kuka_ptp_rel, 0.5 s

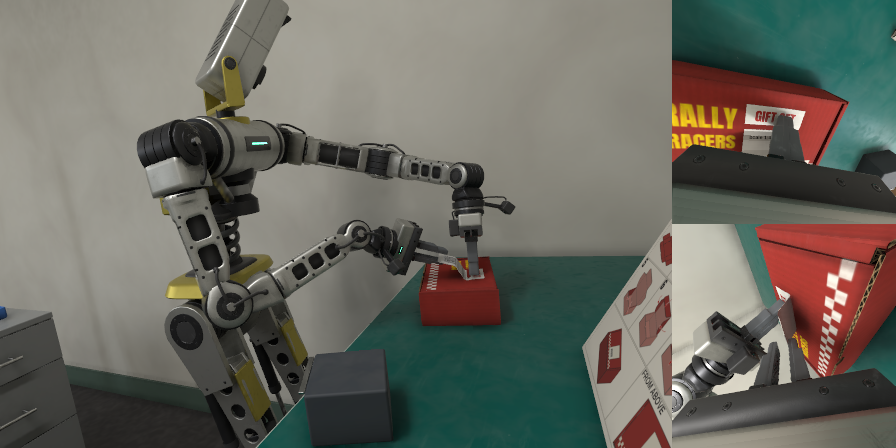R joints 9 4 -42 104 -6 -42 119, 477 67 125, 78 50 -38, -43 -2 -90, 14. L joints 72 18 -84 61 85 -72 42, 548 67 89, 1 -25 -97, 3 -97 25, 0. Torso joints 451. Base. Camera 565 -888 379, -31 94 -16, 95 29 -13

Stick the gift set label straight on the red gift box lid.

R: PTP_REL {A1 -1.71, A2 0.83, A3 -0.34, A4 3.08, A5 -0.59, A6 -0.53, A7 -0.43}
R: GRIP(22.1)
L: PTP_REL {A1 0.01, A2 0.00, A3 -0.01, A4 0.04, A5 -0.02, A6 -0.01, A7 0.05}
L: GRIP(0.1)
